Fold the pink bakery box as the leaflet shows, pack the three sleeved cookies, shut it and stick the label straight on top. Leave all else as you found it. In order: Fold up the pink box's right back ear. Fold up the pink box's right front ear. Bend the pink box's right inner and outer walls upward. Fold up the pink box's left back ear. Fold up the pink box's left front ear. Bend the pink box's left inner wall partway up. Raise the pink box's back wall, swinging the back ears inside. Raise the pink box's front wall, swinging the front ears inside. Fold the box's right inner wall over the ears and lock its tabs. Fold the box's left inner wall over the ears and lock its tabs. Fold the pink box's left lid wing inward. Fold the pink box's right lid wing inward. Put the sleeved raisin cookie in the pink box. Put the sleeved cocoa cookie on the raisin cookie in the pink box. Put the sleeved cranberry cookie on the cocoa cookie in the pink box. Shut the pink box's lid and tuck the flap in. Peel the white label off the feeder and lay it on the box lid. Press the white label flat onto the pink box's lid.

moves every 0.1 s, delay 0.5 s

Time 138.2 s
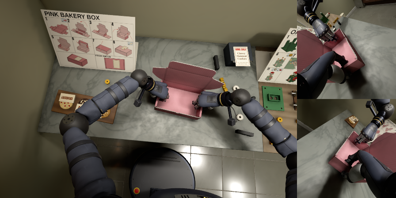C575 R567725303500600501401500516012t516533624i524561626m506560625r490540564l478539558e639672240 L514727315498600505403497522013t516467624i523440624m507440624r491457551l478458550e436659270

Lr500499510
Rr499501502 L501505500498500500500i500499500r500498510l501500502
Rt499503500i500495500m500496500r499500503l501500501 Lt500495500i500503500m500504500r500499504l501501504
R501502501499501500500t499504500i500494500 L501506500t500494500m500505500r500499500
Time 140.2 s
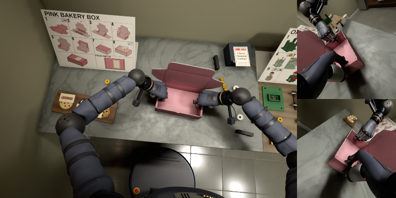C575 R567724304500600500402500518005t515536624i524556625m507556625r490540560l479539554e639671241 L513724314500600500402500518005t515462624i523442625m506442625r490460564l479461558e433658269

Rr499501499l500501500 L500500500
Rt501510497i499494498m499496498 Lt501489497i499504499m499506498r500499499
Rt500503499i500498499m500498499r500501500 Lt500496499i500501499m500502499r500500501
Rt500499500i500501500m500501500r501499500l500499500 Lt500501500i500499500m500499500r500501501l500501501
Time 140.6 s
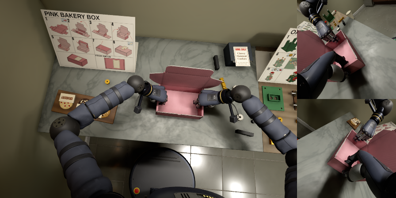C575 R567724304500600500400500509005t515536624i524556625m507556625r490542557l478541552e638671242 L512724309500600501400500509005t515462624i523443625m507443626r490460560l479461554e429658266

Rt500498500i500502500m500502500 L500500501t500502500i500498500m500498500r500501501
Rt500497500i500503500m500503500 Lt500503500i500497500m500497500
Rt500496500i500504500m500504500 Lt500504500i500496500m500496500
Rt500488500i500513500m500512500r500498503l500500503 Lt500512499i500488500m500488499r500500502l500500503
Rt500481500i500520500m500519500r499499506l501499503 Lt500519500i500481501m500482500r500499505
Rt500475500i500525499m500525500r499499505l501499506 Lt500525500i500475500m500477500
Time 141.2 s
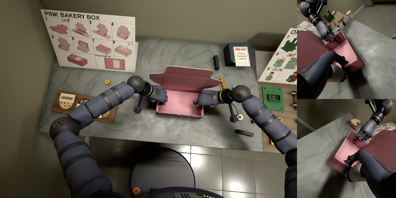C575 R567724304500600500400500509007t515535624i524557626m507557625r490543556l478541551e638671242 L512724309500600500400500509007t515463625i523441625m506442626r490460558l478460553e429658266

Rt500473500i500525499m500526500l501500504 Lt500527500i500474500m500475500r500499503l501500502
Rt501476500i499522500m500526500r500501504l500500503 Lt501524500i500478500m500474500r500500502
Rt500482498i499515500m500519500l500500502 Lt500519498m500481499r500500502l500500502
Rr500500502 Lt500511498i500492498l500500502
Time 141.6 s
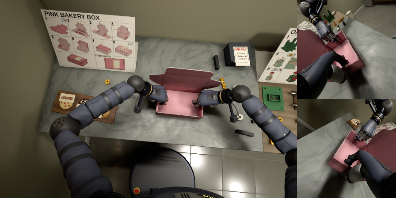C575 R567724304500600500400500509015t515531624i524561626m507561625r491542556l478541551e638671242 L512724309500600500400500509015t515467625i523438625m506438626r490460559l478461553e429658266

Rt500496499i500504499r500500502 Lr500500502
Rl501500501
Rr500500501
Ri500501500
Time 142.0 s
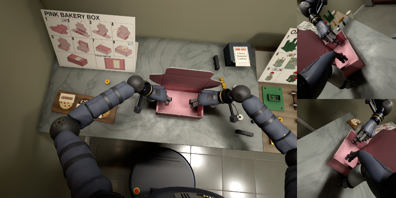C575 R567724304500600500400500509084t515497625i524596626m507596625r490540562l479540557e638671242 L512724309500600500400500509083t515501625i524402626m507404626r490459564l479461557e429658266

hold
hold
hold
hold
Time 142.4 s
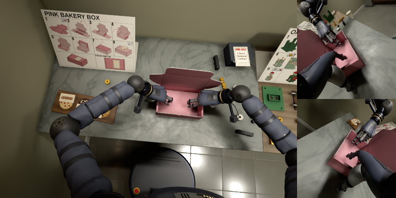C575 R567724304500600500400500509096t515488623i523605625m507606625r490541566l479540559e638671242 L512724309500600500400500509096t515512623i523399626m507394625r490460566l479461559e429658266

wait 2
R500499500
hold
L499499501
hold
R499500500 L500500501500499500500
L500500501
L500500501
R500498500 L499498501
R500492497 L498491500
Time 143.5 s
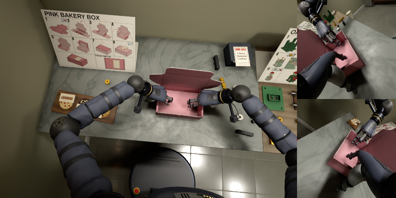C575 R567724304500600500400500509096t515488623i523604625m507606625r490541566l479540559e638671242 L512724309500600500400500509096t515512623i523399626m507394625r490460566l479461559e429658266

R500485493 L496484499
R500482491 L496480499
R500482491 L495479498
R499482491 L492480499499500499500
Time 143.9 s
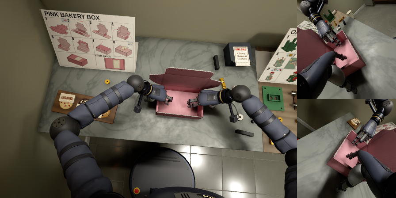C575 R567724304500600500400500509096t515488623i523604625m507606625r490541566l479540559e638671242 L512724310500600500400500508096t515512623i523399626m507394625r490460566l479461559e429658266

R497484492500502500500 L488482501499498497500e488489495
R490487496500506500500 L474488506498495494500
R483491499499511500500 L460493510497492490500
R477494502499515500500 L450496512496489488500
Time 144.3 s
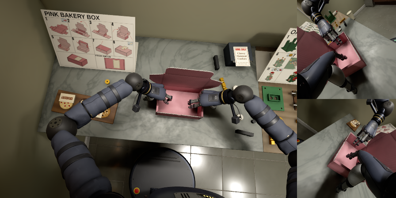C575 R567720302500600500400500509096t515488623i523604625m507606625r490541566l479540559e640669241 L511720310500600500400500508096t515512623i523399626m507394625r490460566l479461559e427655266

R474495504500517500500 L448497514496488487500
R473496505500518500500 L455499520496489488500
R474497505500518500500 L466501527496490491500
R476502505500516500500 L482503539496492495500e514505516
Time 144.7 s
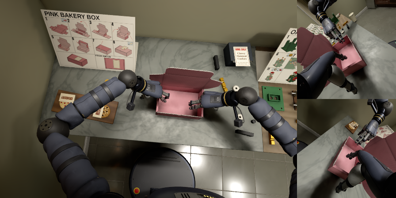C575 R565712299500600500401500513096t515488623i523604625m507606625r490541566l479540559e642667241 L505711310504600499400504505096t515512623i523399626m507394625r490460566l479461559e421651263

R479509505501513500500 L496504545496494498500
R485525504500507500500 L516503535497496500500
R491539503 L530502519
R494544502501498500500 L524500507500499501500
